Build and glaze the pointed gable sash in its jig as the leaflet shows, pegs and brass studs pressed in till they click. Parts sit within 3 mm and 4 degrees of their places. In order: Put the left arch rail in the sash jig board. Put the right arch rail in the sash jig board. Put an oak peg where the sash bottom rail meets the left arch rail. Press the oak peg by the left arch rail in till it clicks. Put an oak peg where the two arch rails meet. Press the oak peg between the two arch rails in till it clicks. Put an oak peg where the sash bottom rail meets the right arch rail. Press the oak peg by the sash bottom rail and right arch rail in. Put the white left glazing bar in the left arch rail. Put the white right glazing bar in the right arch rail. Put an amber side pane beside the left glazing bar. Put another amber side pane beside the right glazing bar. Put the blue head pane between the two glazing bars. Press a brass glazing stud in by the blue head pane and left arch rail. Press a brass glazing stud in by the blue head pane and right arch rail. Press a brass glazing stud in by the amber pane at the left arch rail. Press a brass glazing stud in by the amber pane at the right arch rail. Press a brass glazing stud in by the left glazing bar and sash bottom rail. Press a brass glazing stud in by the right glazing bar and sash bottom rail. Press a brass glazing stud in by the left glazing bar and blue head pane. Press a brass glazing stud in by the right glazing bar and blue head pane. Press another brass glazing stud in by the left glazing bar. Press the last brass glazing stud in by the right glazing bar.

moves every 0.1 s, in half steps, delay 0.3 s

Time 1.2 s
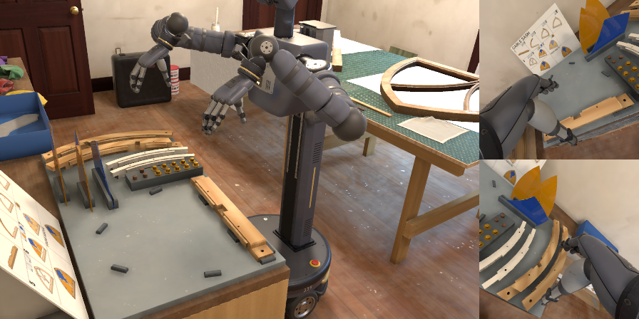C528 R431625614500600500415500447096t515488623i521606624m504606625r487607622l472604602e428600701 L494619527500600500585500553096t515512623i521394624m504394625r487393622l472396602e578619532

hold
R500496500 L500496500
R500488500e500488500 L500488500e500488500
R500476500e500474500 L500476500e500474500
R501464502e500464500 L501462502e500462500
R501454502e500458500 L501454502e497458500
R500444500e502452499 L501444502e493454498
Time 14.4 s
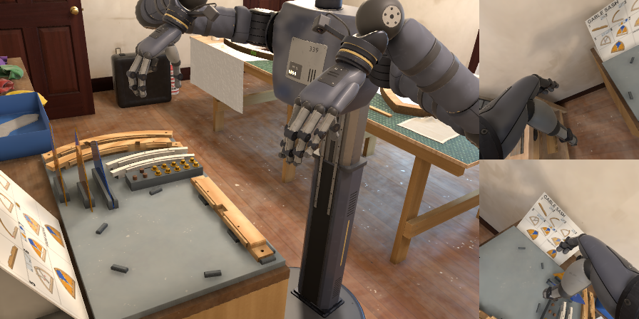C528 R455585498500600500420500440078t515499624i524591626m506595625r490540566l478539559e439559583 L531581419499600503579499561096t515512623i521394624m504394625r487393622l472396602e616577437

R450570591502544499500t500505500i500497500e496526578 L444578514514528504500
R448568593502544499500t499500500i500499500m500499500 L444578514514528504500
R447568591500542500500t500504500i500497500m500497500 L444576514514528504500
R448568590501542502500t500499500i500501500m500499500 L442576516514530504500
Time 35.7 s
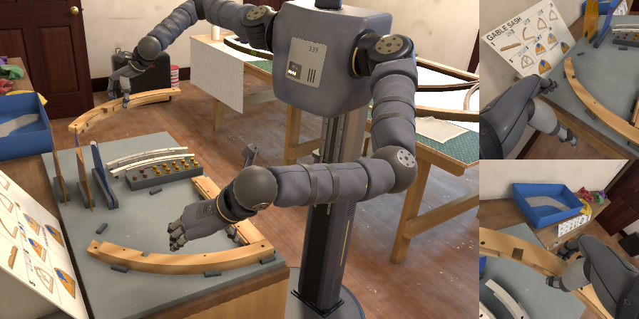C528 R405635601490598486414499552036t518519626i521571627m504570627r490540566l478539559e467567665 L487639432508593537599496487096t515512623i521394624m504394625r487393622l472396602e577604442

R545518384499492498500e434548409
R543520388500494500500e439546399
R540528394500498500500e448548394
R536534398499504498500e458550391
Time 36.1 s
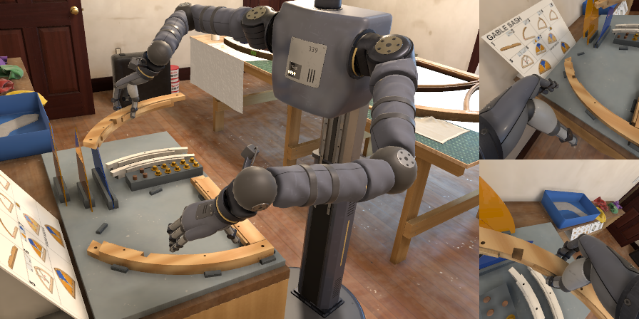C528 R416635576493599484408500540036t518519626i521571627m504570627r490540566l478539559e455576653 L487639432508593537599496487096t515512623i521394624m504394625r487393622l472396602e577604442

R534542405499508498500e470550389
R530546410500510500500
R529550414498514501500
R528554420500516500500
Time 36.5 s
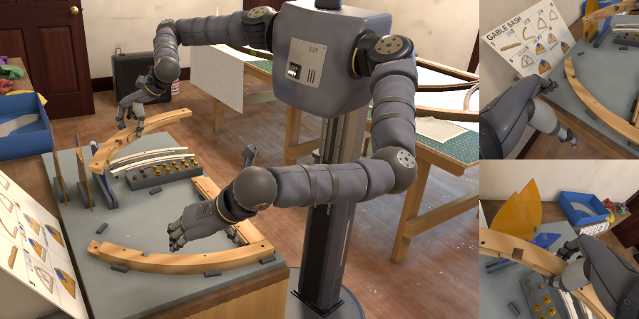C528 R424641553493599484408500539036t518519626i521571627m504570627r490540566l478539559e443586630 L487640432508593537599496487096t515512623i521394624m504394625r487393622l472396602e577604442

R525554422500516500500
R524556427499516498500e515540407
R518558442497512500500e518534429
R513558463498508501500e519532452
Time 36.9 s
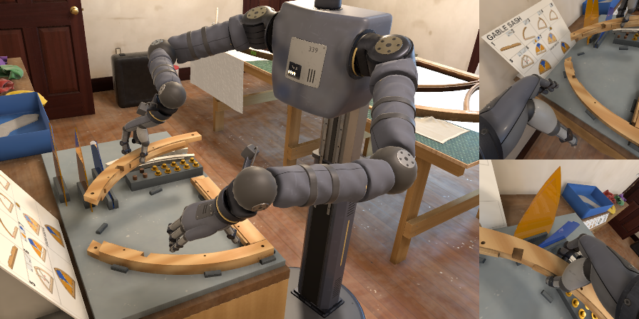C528 R430652534492599485412500548036t518519626i521571627m504570627r490540566l478539559e441598607 L487640432508593537599496487096t515512623i521394624m504394625r487393622l472396602e577604442

R507550483e515526474
R503538495e509516489
R501522502
hold
